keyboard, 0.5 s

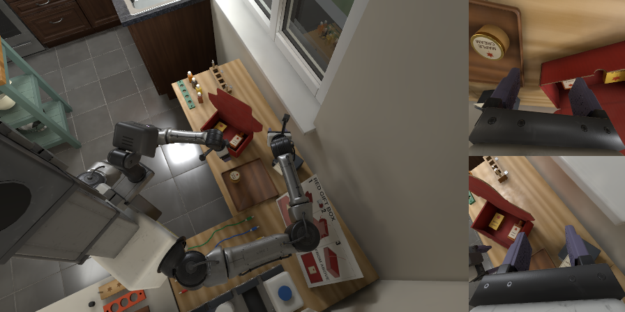R 160 1026 581, 3 64 77, 100 0 -4, 54. L -85 1212 579, 20 98 9, -38 -1 92, 77. Base. Camera 1333, -3 91 42, 100 3 0

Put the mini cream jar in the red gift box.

L> d21 f1 s94 k1 e15 j2
